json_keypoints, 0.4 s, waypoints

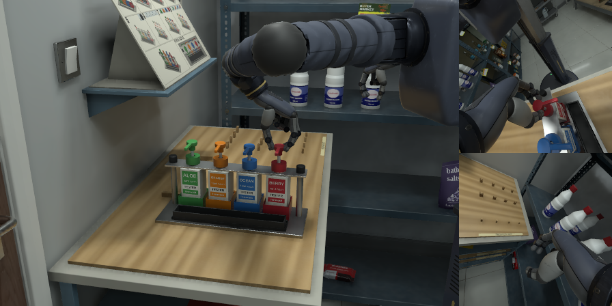R 537 -89 202, 0 0 -100, 94 34 0, 38, tips 15 20 124, 24 73 125, 6 73 125, -10 40 66, -22 39 60. L 171 408 205, -4 3 -100, 33 95 1, 18, tips 15 -29 124, 25 -62 125, 6 -62 124, -10 -43 56, -22 -42 51. Base. Camera -867 866 610, 89 -28 -35, -31 -95 -1
{"right": {"points": [536.5, -89.8, 321.6, 509.4, -99.2, 201.6, 563.8, -79.6, 201.7], "thumb": [14.6, 20.2, 124.4], "index": [23.8, 72.9, 125.1], "middle": [5.9, 73.1, 124.8], "ring": [-10.1, 40.1, 66.0], "little": [-21.6, 39.0, 59.7]}, "left": {"points": [175.2, 404.9, 324.4, 177.1, 426.3, 204.8, 164.7, 390.2, 204.3], "thumb": [15.1, -28.9, 124.0], "index": [25.4, -62.4, 124.5], "middle": [5.6, -61.8, 123.6], "ring": [-10.2, -42.9, 55.7], "little": [-22.0, -41.8, 50.9]}, "base": [0.0, 0.0, 0.000]}

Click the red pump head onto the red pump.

{"right": {"points": [536.5, -89.5, 321.4, 509.4, -98.9, 201.3, 563.9, -79.3, 201.4], "thumb": [14.8, 19.9, 124.4], "index": [23.8, 73.1, 125.2], "ring": [-10.1, 40.2, 65.7], "little": [-21.2, 39.3, 58.8]}, "left": {"points": [177.6, 406.4, 324.5, 177.1, 420.9, 204.8, 169.5, 398.9, 204.4], "thumb": [18.1, -55.9, 114.0], "index": [22.5, -50.5, 120.5], "middle": [4.9, -47.6, 116.7], "ring": [-10.3, -43.2, 55.4], "little": [-21.6, -41.9, 51.0]}, "base": [0.0, 0.0, -0.001]}
